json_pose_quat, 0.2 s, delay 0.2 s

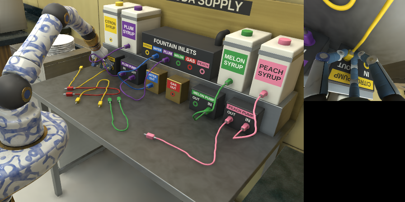R 686 303 52, 48 4 -88, 0 100 4, 8, tips 0 -26 145, 6 1 147, -4 2 146. Base. Camera -230 -817 648, 66 56 -49, 67 -75 4
{"arm": {"position": [0.686, 0.303, 0.052], "rotation": [0.248, 0.007, 0.968, 0.021], "gripper": 0.008, "thumb": [0.000, -0.026, 0.145], "index": [0.006, 0.001, 0.147], "middle": [-0.004, 0.002, 0.146]}, "base": [0.000, 0.000, 0.000]}

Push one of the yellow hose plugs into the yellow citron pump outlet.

{"arm": {"position": [0.684, 0.302, 0.051], "rotation": [0.255, 0.002, 0.967, 0.023], "gripper": 0.029, "thumb": [0.000, 0.001, 0.132], "index": [-0.030, -0.017, 0.114], "middle": [0.029, -0.016, 0.115]}, "base": [0.001, 0.000, -0.002]}
